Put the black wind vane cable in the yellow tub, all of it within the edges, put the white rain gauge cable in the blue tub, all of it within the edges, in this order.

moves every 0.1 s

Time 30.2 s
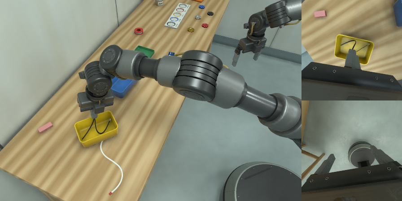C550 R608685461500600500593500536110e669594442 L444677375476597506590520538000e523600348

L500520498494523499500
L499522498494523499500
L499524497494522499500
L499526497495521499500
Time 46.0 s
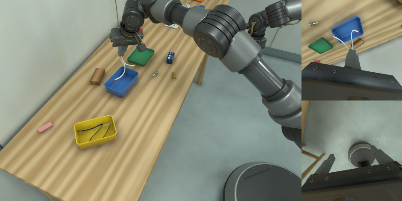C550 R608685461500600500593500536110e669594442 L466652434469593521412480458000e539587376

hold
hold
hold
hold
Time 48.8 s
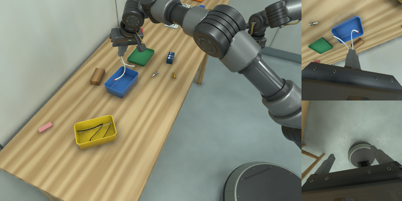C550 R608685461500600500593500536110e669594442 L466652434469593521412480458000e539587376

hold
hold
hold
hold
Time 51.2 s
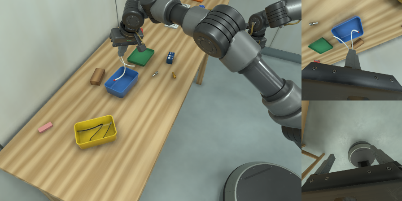C550 R608685461500600500593500536110e669594442 L466652434469593521412480458000e539587376

hold
hold
hold
hold
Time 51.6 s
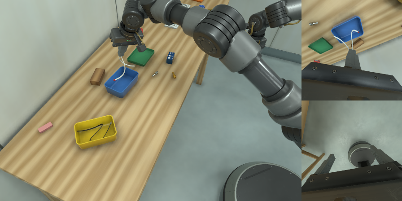C550 R608685461500600500593500536110e669594442 L466652434469593521412480458000e539587376

hold
hold
hold
hold
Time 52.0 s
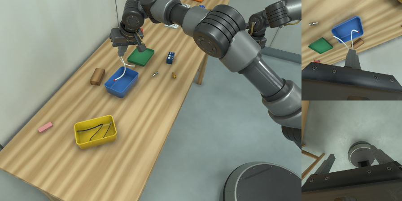C550 R608685461500600500593500536110e669594442 L466652434469593521412480458000e539587376

hold
hold
hold
hold
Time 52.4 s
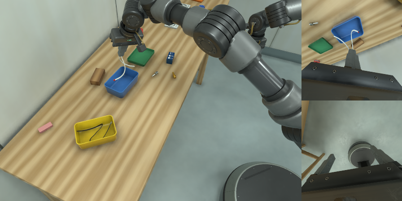C550 R608685461500600500593500536110e669594442 L466652434469593521412480458000e539587376

hold
hold
hold
hold
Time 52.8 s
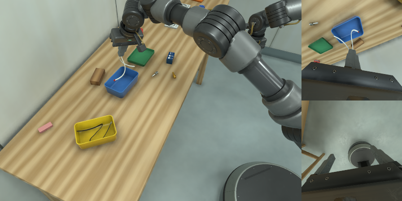C550 R608685461500600500593500536110e669594442 L466652434469593521412480458000e539587376

hold
hold
hold
hold
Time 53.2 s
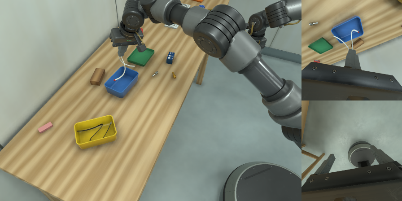C550 R608685461500600500593500536110e669594442 L466652434469593521412480458000e539587376

hold
hold
hold
hold
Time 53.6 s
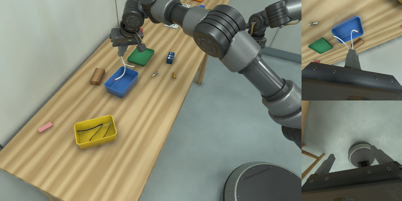C550 R608685461500600500593500536110e669594442 L466652434469593521412480458000e539587376

hold
hold
hold
hold
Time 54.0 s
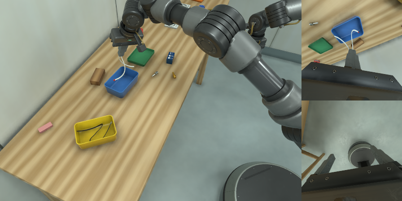C550 R608685461500600500593500536110e669594442 L466652434469593521412480458000e539587376

hold
hold
hold
hold
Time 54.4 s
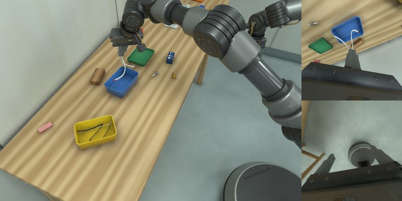C550 R608685461500600500593500536110e669594442 L466652434469593521412480458000e539587376

hold
hold
hold
hold
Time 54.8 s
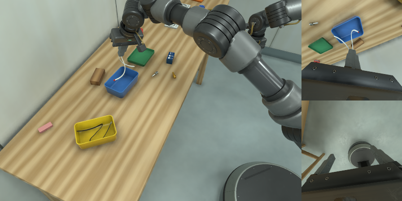C550 R608685461500600500593500536110e669594442 L466652434469593521412480458000e539587376

hold
hold
hold
hold
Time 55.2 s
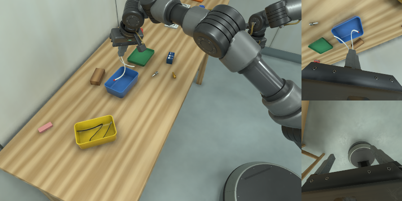C550 R608685461500600500593500536110e669594442 L466652434469593521412480458000e539587376

hold
hold
hold
L497503501
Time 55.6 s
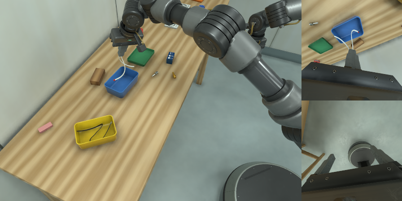C550 R608685461500600500593500536110e669594442 L466652434469593521412480458000e539587376

L494507501
L492512502
L492514502
L494518501
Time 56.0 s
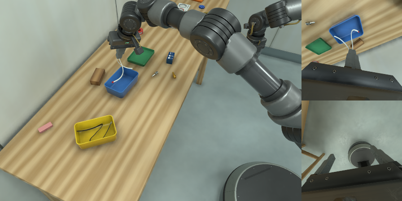C550 R608685461500600500593500536110e669594442 L463657435469593521412480458000e537591378

L497521500
L499525500
L500527500500499500500
L500528500501494499500
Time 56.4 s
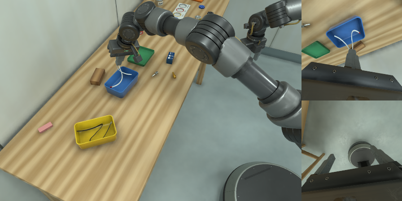C550 R608685461500600500593500536110e669594442 L462667435469593520412480458000e534595377

L501527500502488497500
L501525501504483495500
L501523501505479494500
L501523501505477494500
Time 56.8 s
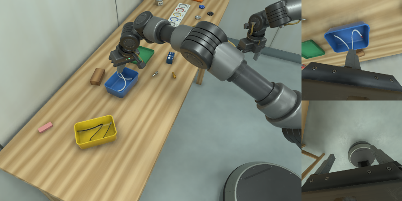C550 R608685461500600500593500536110e669594442 L462677435471594518422488438000e531601379

L501522501504477494500
L502523502504477493500
L501522502505477493500
L501522501505477494500
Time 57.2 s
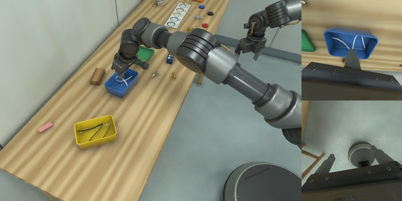C550 R608685461500600500593500536110e669594442 L463687436474595515446498416000e529609382

L501522501505477494500
L502523502504477494500
L502522502504478494500
L501518502504483495500
